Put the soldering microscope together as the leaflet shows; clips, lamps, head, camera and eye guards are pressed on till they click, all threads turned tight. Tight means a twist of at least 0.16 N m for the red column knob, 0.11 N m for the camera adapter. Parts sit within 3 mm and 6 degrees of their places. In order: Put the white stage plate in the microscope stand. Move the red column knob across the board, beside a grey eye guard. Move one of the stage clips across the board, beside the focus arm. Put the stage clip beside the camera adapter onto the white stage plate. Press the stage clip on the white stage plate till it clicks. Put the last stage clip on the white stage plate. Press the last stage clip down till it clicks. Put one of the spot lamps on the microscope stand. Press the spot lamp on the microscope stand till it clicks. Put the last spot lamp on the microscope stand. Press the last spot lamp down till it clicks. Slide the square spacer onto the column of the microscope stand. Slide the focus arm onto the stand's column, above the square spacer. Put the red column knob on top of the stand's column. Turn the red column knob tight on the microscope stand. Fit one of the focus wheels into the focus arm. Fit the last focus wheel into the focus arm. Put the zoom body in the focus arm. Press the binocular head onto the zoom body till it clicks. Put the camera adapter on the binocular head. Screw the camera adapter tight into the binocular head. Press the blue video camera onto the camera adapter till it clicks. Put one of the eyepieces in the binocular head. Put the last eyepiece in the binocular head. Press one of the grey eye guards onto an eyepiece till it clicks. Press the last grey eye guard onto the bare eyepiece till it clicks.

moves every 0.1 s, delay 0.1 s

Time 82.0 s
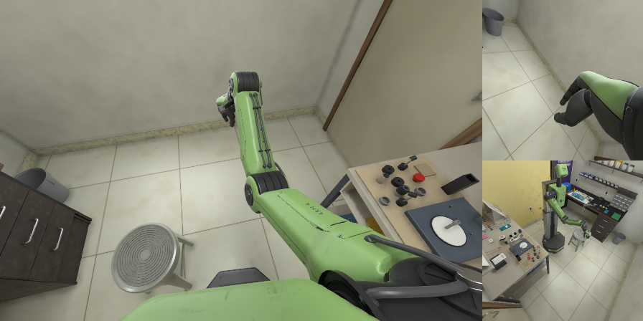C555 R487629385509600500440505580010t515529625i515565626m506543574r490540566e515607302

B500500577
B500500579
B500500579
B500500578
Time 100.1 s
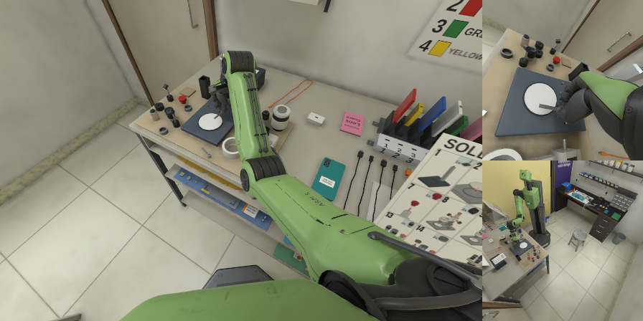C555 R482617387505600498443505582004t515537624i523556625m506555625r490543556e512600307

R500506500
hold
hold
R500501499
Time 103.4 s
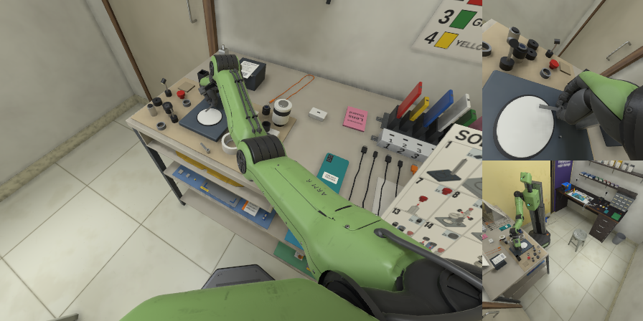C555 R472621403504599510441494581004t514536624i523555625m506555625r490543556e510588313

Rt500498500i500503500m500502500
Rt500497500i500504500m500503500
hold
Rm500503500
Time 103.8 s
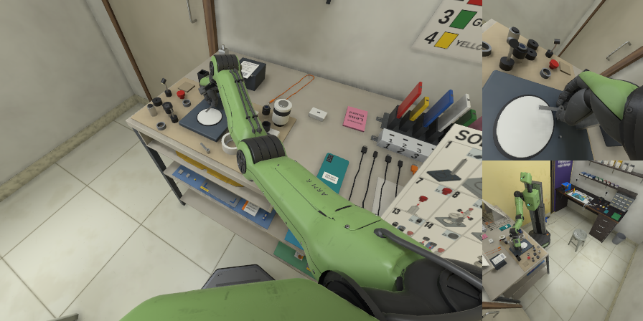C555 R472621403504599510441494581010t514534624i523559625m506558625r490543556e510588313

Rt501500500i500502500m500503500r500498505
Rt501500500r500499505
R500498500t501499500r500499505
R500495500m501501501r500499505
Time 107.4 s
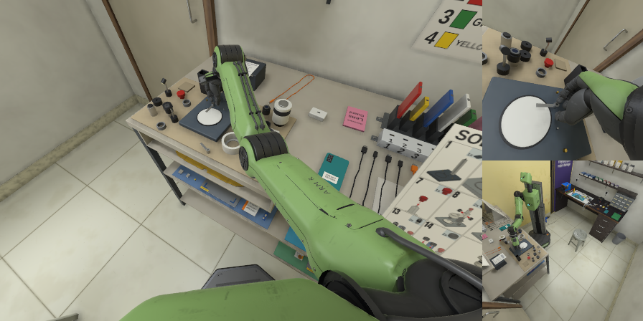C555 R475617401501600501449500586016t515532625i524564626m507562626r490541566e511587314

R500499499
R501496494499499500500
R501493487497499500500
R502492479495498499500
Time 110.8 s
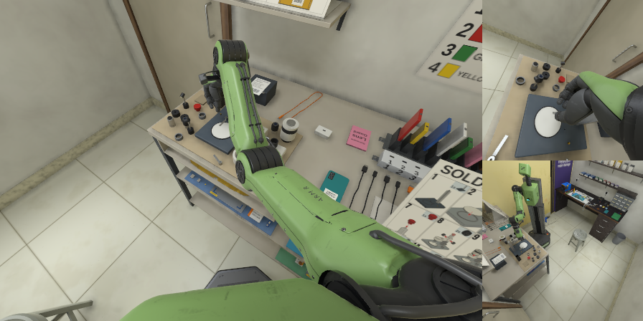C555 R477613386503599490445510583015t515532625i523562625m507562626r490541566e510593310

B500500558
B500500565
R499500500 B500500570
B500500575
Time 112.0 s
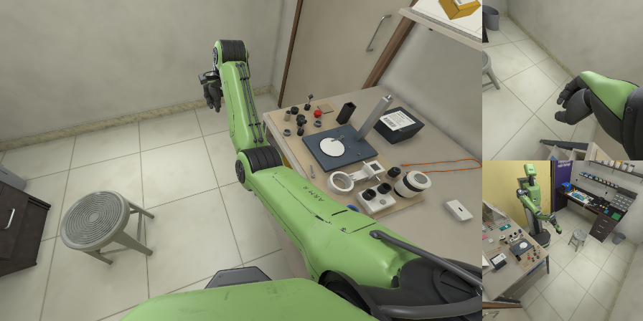C555 R476613386503599490445510583015t515532625i523562625m507562626r490541566e512593309

B500500558
B500500550
B500500542
B500500533
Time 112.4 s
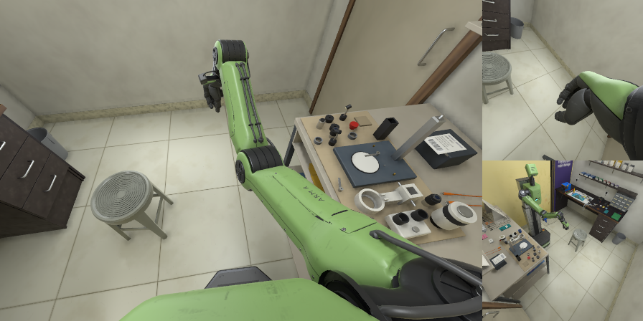C555 R477613386503599490445510583015t515532625i523562625m507562626r490541566e510593310

R501500499 B500500523
B500500513
R502500500 B501500504
B504500500
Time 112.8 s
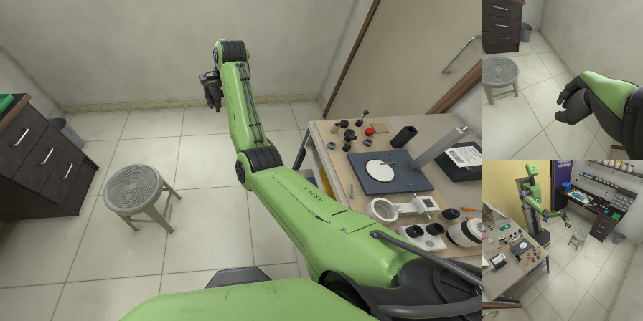C555 R477613386503599490445510583015t515532625i523562625m507562626r490541566e510593309

B510500499
B516500499
B522500499
B528500499
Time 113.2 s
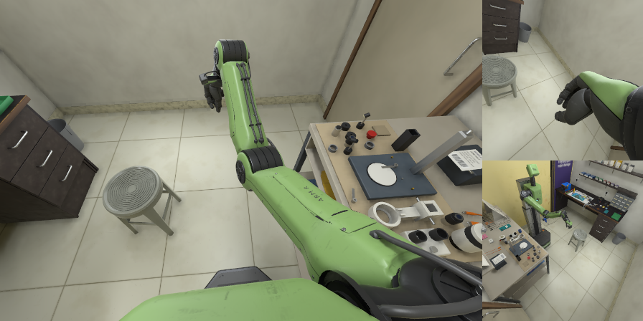C555 R477613386503599490446510583015t515532625i523562625m507562626r490541566e510593309

B533500499
B539500499
B543500500
B548500500
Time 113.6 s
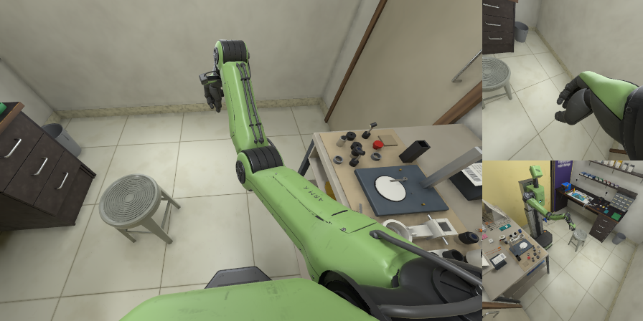C554 R477613386503599490446510583015t515532625i523562625m507562626r490541566e510593308

B553500499
B557500499
B560500499
B563500499
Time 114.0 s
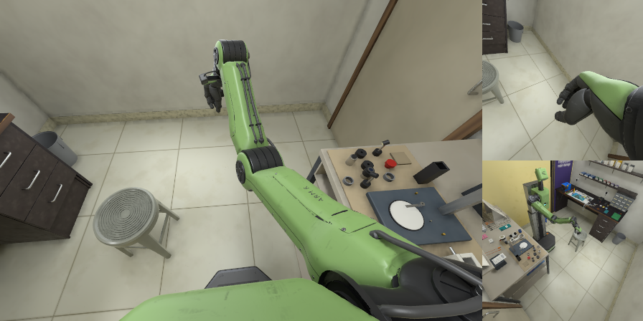C555 R477613386503599490446510583015t515532625i523562625m507562626r490541566e510593306

B566500499
B569500499
B572500499
B573500499
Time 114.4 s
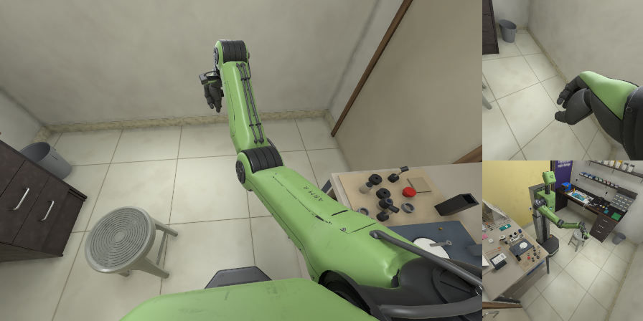C555 R477613386503599490446510583015t515532625i523562625m507562626r490541566e510593310

B573500499
B573500499
R500499499 B574500499
B574500499
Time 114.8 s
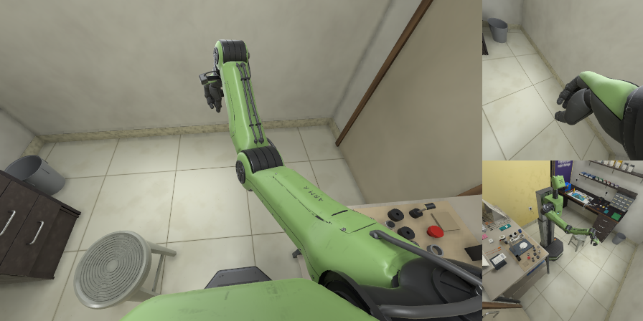C555 R477613386503599490446510583015t515532625i523562625m507562626r490541566e510593310

B573500499
B571500499
B569500499
B566500499
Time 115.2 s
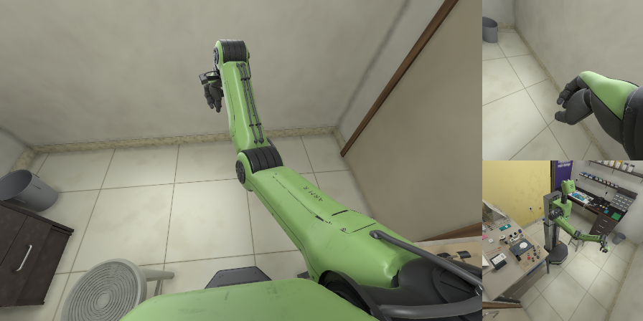C555 R477613386503599490446510583015t515532625i523562625m507562626r490541566e510593305

B564500499
B561500499
B557500499
B552500499
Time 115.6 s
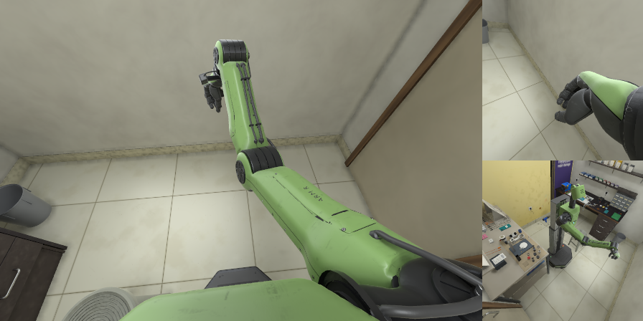C555 R477613386503599490446510583015t515532625i523562625m507562626r490541566e510593309

B548500499
B544500499
B539500500
B534500500
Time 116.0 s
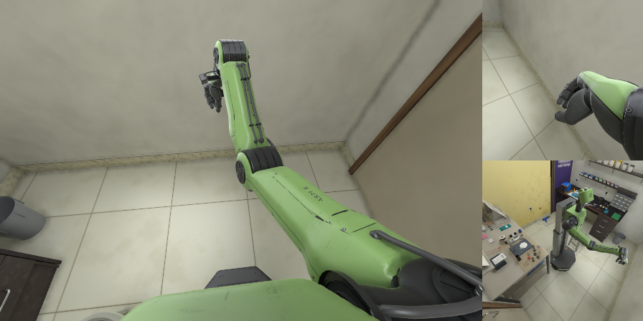C555 R477613386503599490446510583015t515532625i523562625m507562626r490541566e510593309

B528500500
B523500500
B517500500
B510500500
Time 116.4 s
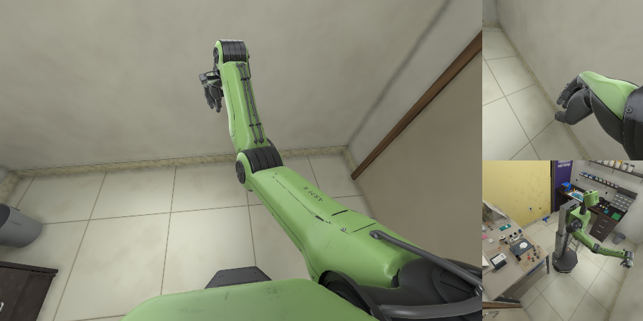C555 R477613386503599490446510583015t515532625i523562625m507562626r490541566e510593308

B504500500
B501500498
B500500492
B500500485
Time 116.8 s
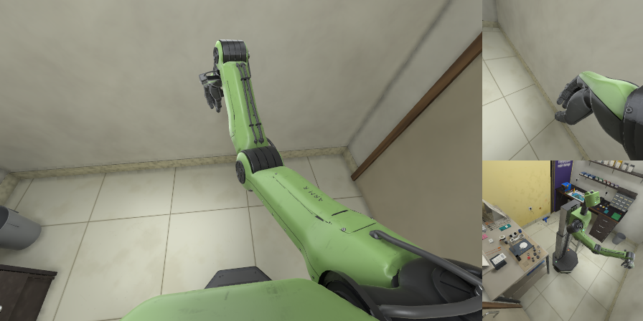C555 R477613386503599490446510583015t515532625i523562625m507562626r490541566e510593310

B500500479
R501500500 B500500473
R501500500500500500500 B500500466
B500500460
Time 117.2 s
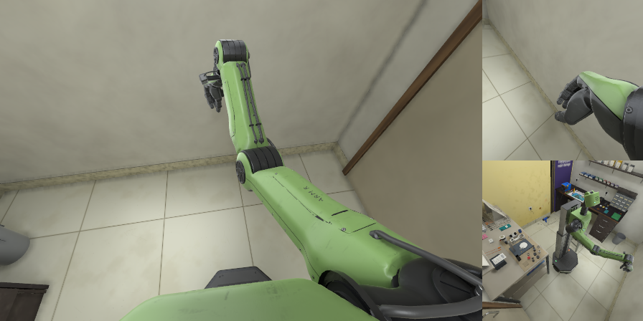C555 R477613386503599490446510583015t515532625i523562625m507562626r490541566e510593310

B500500454
B500500449
B500500444
R501499499 B500500439
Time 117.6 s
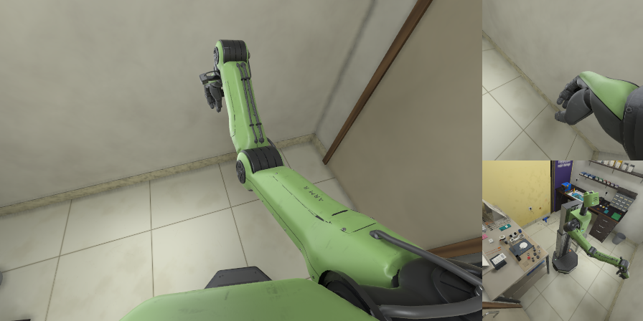C555 R477613386503599490446510583015t515532625i523562625m507562626r490541566e508593310

B500500435
R501500500 B500500431
B500500427
B500500423
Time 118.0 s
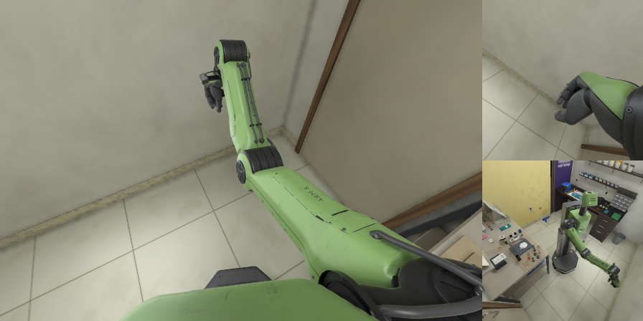C555 R477613386503599490446510583015t515532625i523562625m507562626r490541566e508593310

B500500421
B500500419
B500500417
B500500415
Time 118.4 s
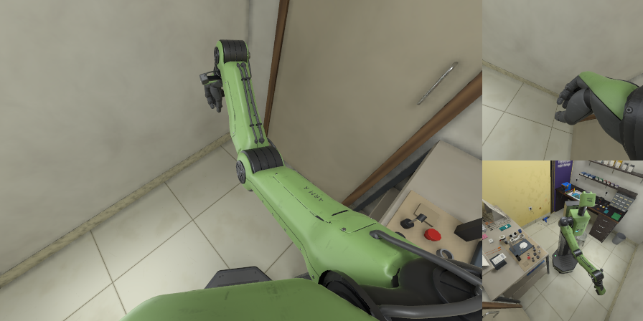C555 R477613386503599490446510583015t515532625i523562625m507562626r490541566e507593310

R501500500 B500500415
B500500415
B500500415
B500500416
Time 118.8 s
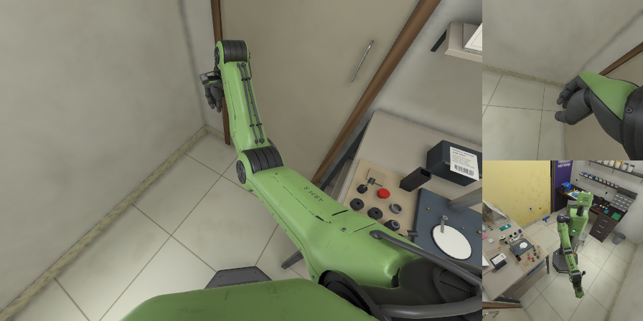C555 R478613386503599490446510583015t515532625i523562625m507562626r490541566e510593309

B500500417
B500500419
B500500421
B500500424
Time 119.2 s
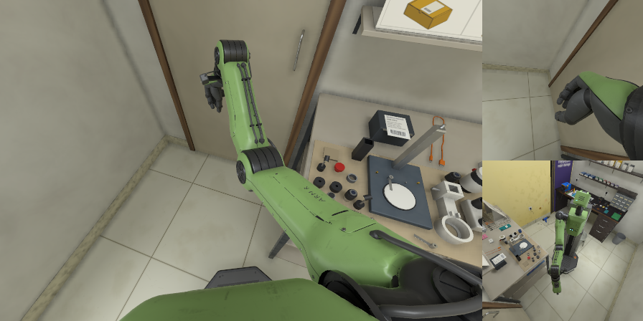C555 R478613386503599490446510583015t515532625i523562625m507562626r490541566e510593309

B500500427
B500500431
B500500435
B500500440
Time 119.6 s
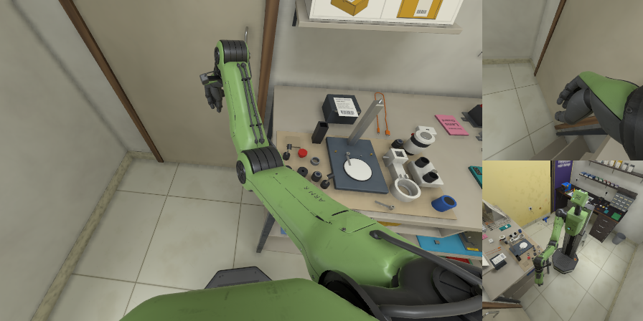C555 R478613386503599490446510583015t515532625i523562625m507562626r490541566e510593309

R499500500 B500500445
B500500450
B500500455
B500500461
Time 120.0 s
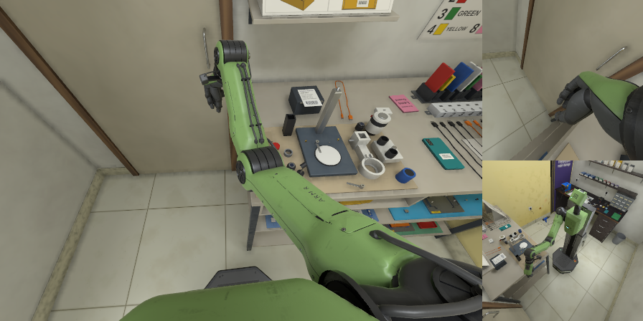C555 R477613386503599490446510583015t515532625i523562625m507562626r490541566e510593309

B500500468
R499499500 B500500473
B500500480
B500500486
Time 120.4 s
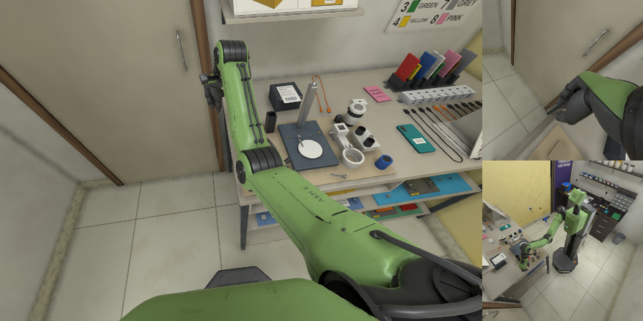C555 R477613386503599490446510583015t515532625i523562625m507562626r490541566e509593310

R499500501 B500500493
hold
hold
R500500500
hold
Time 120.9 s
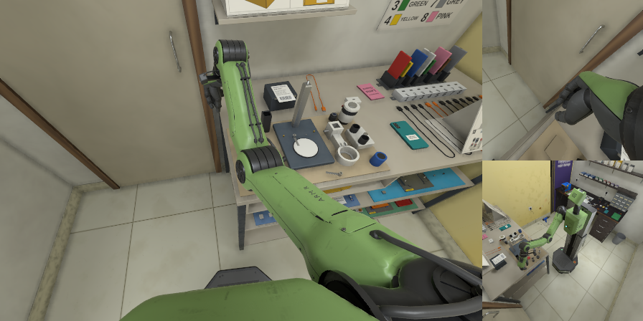C555 R477613386503599490446510583015t515532625i523562625m507562626r490541566e510593310

hold
R508502500500503500500t500497500i500502500m500503500
R518505500499505500500
R528508499499508500500
R535510497499510500500
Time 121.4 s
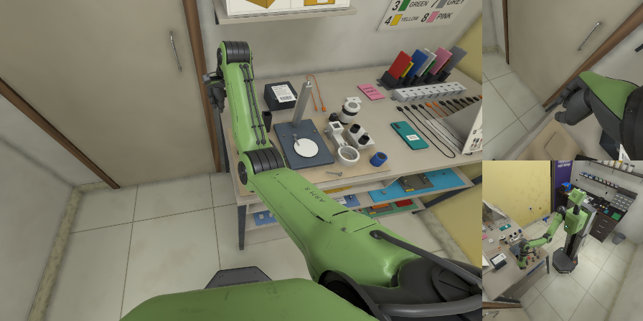C555 R482614386502599489450511586019t515530625i523564625m507564626r490541566e513597309

R542511495500512500500
R548511492500514500500
R550511489499515499500
R550511487499514498500
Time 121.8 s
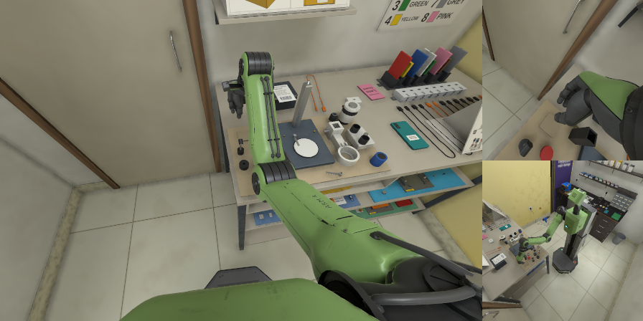C555 R501619383500599489468511594020t515529625i523564625m507564626r490541566e523607305

R550510484500514498500
R549508481501514498500
R548506477501514497500
R547505474501513497500
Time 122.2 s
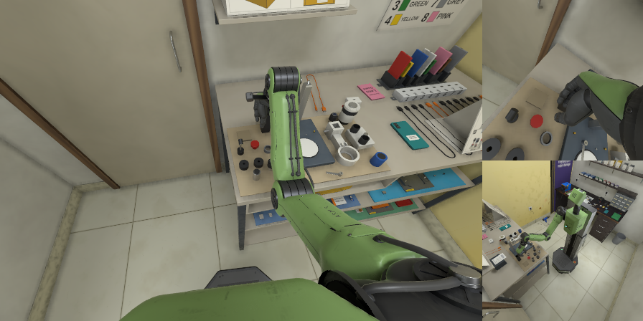C555 R519622377500599489486511598020t515529625i523564625m507564626r490541566e533614300

R545504472501513496500
R543502469502513496500
R541500466502512495500
R540500465502512495500
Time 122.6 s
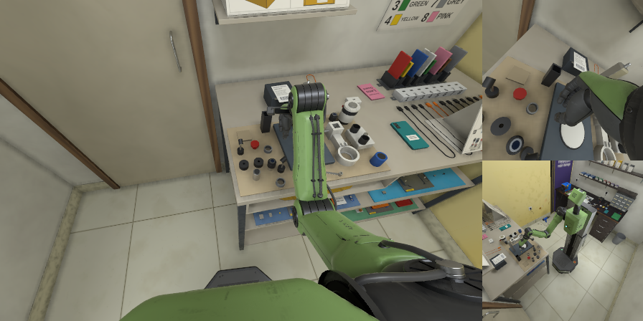C555 R539624365503600492507508599020t515529625i523564625m507564626r490541566e547622291

R541504468501513494500
R543509472500514494500
R545512478500516494500
R546515482500517494500
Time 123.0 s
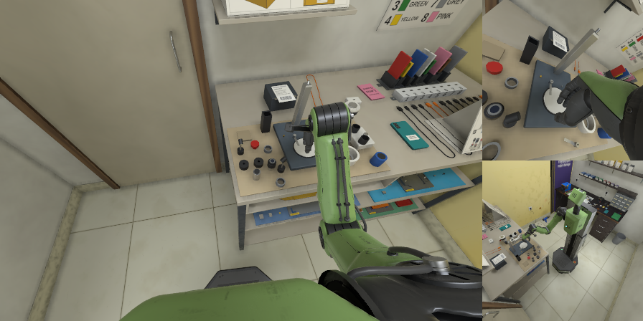C555 R559626350511599493529503595020t515529625i523564625m507564626r490541566e568626277

R546515483500516494500
R545513484501515494500
R539513486502512494500
R531514489502508495500
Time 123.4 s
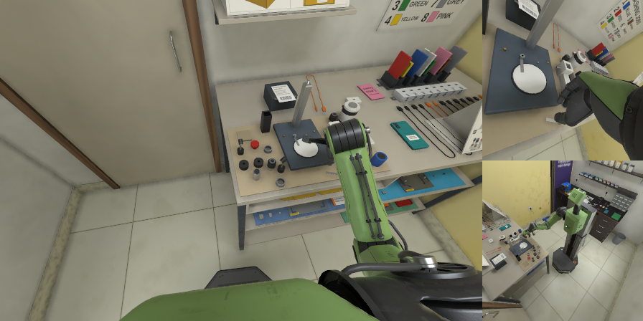C555 R579633343517598491551499586020t515529625i523564625m507564626r490541566e584622266

R521515492501504496500
R512514495
R505508497
R502502499
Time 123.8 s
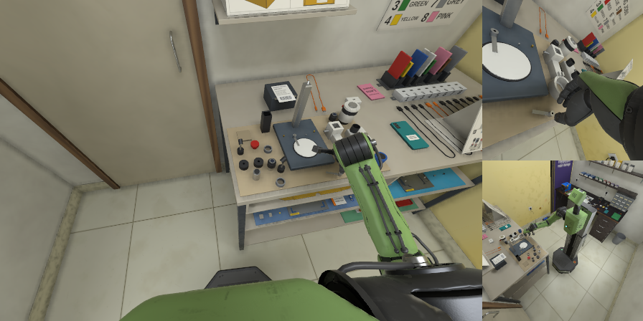C555 R587639340521597492555495583020t515529625i523564625m507564626r490541566e589621260

R500500500
hold
R500501500500499500500
R499507500500497500500
R499514499500496500500
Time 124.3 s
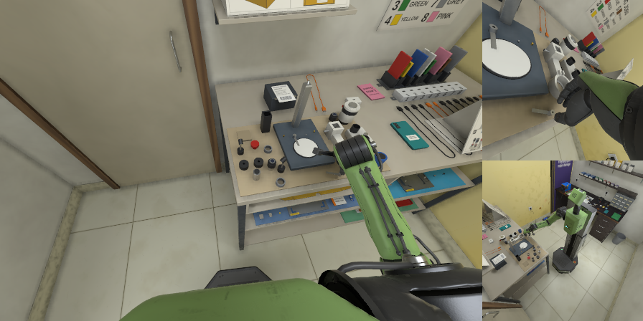C555 R587639340522597492555495583020t515529625i523564625m507564626r490541566e589621260

R499515499500496500500
R500512500500496500500
R500509500
R499506500500498500500
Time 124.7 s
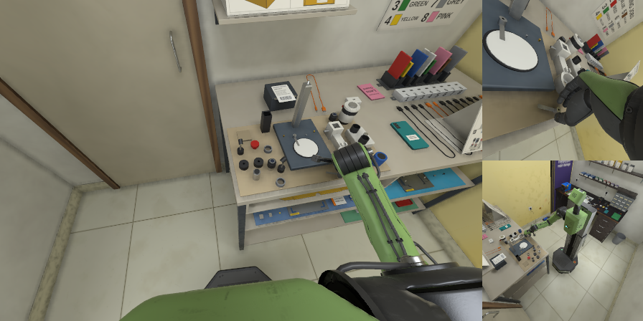C555 R587645340522597493550495586020t515529625i523564625m507564626r490541566e589622256

R499503500
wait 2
R500500500
hold
R501500500
hold
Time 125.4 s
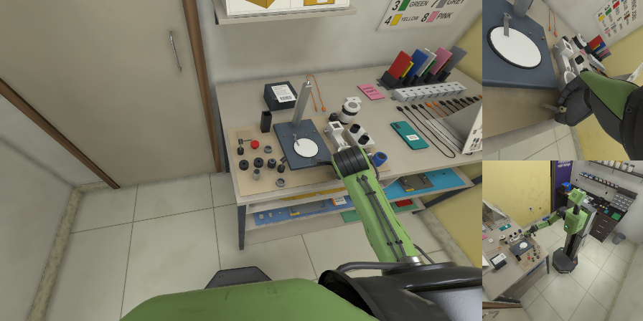C555 R587647340522597493548495587020t515529625i523564625m507564626r490541566e589622255

hold
hold
Rt500507500i500495500m500494500
hold
Rt500507500i500495500m500494500
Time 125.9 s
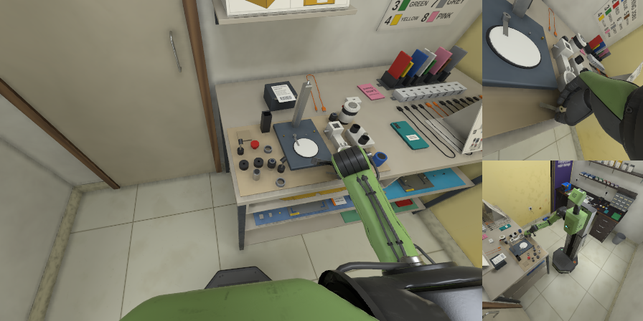C555 R587647340523597493549495587013t515533625i524561626m507560626r490541566e589622255

Rt500504499i500499500m500498499
Rt501507498i500497499m500497499r500500499
Rt501511496i499495498m499495497r500500497
Rt501512496i499494498m499494498
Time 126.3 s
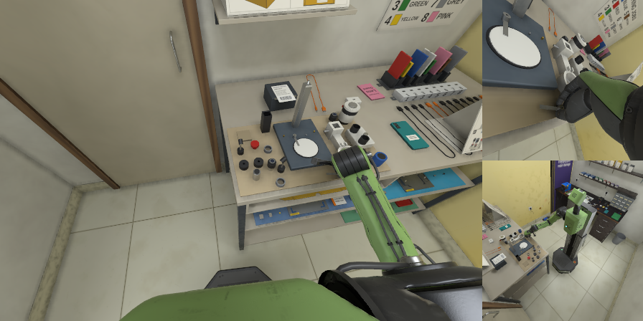C555 R587647340523597493549495587005t515538624i524558625m506557625r490541565e589622255

Rt501510497r500500497
Ri499494498r500500497
hold
Rt500509497r500500497
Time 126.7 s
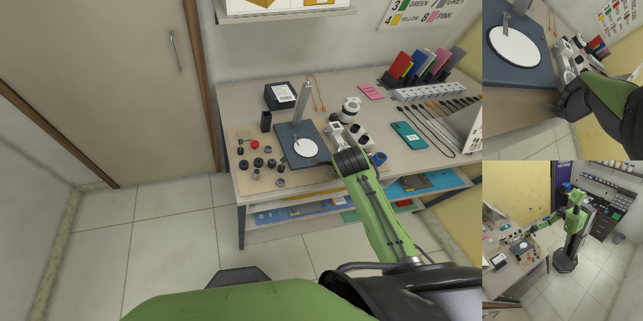C555 R587647340523597493549495587004t515538624i524558625m506556625r490541561e589622255

hold
Rr500501497
R498498500
R496493501500501500500
R492488504498500501500r500501498
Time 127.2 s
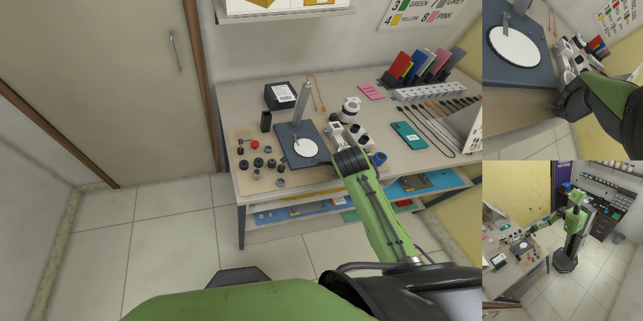C555 R586646340522597493549495587004t515538624i524558625m506556625r490542558e589622256

R485485506497499502500
R477485509495495503500
R471487511494491503500
R465488513494488504500
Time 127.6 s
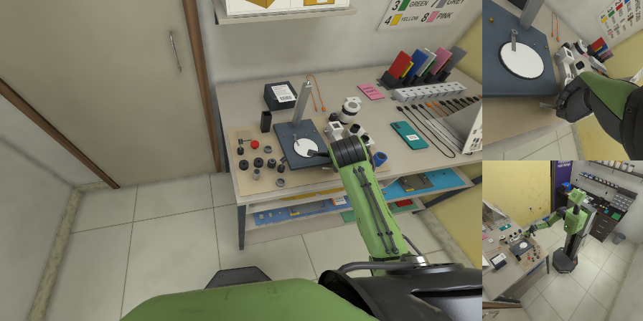C555 R579640343520597489545501589004t515538624i524558625m506556625r490542556e580625265

R462487514494486504500
R461487516494484504500
R460489518495484504500
R460492521497484505500
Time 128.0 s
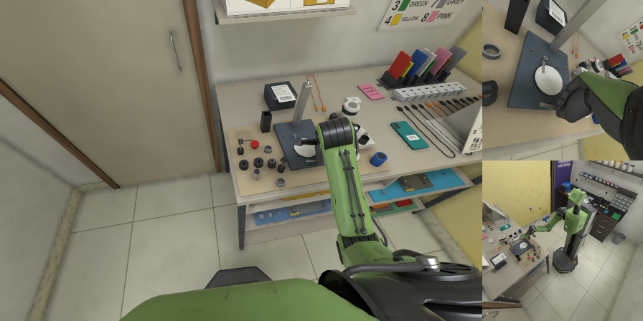C555 R563635349517597484524512596004t515538624i524558625m506556625r490542556e564626277

R460496525498485505500
R460498528498486505500
R459499529499486505500
R458499528500486505500
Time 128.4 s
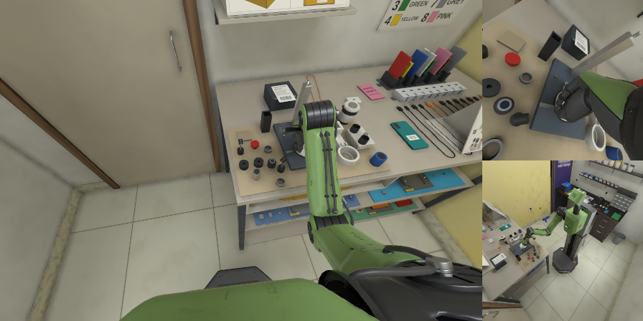C555 R547633358514598484503516599004t515538624i524558625m506556625r490542556e553625285

R457498526501486504500
R457496523501486504500
R456495521501487504500t499509497m500495497r500501499
R455493519501486503500
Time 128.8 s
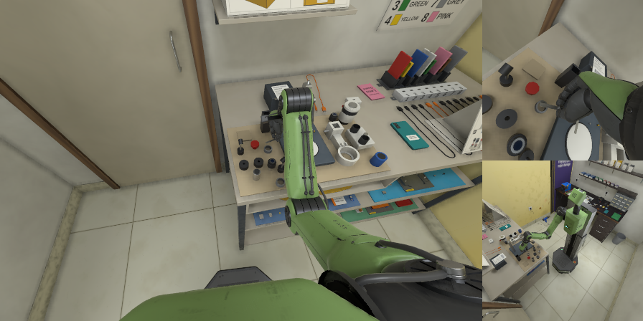C555 R529632370512598486481516597004t515538624i524558625m506556625r490542556e539620294

R454491518502486503500
R453490516503486503500
R453489513503486502500
R455489510503487502500
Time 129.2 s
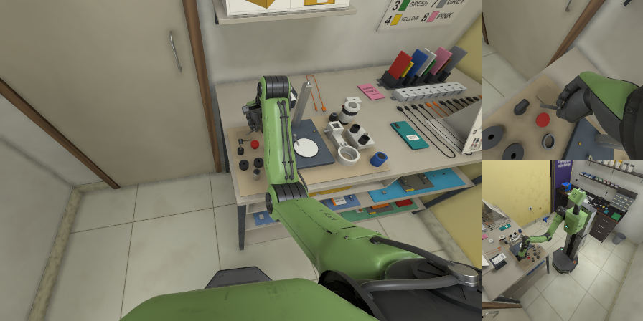C555 R510629378510599490461513591004t514538624i523557625m506556624r490543555e526613299

R460489508502488502500
R466490505502490501500
R473492503502492501500
R482495502502495501500
